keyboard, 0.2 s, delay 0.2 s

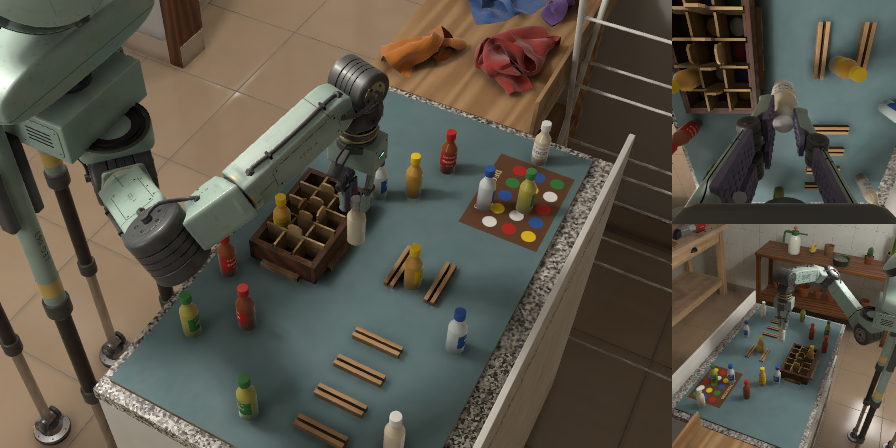R 30 1069 1020, 0 100 0, 87 0 -49, 18. Base. Camera 1273, 0 74 67, 100 0 0

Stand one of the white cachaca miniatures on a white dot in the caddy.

> a33 r9 w21 x18
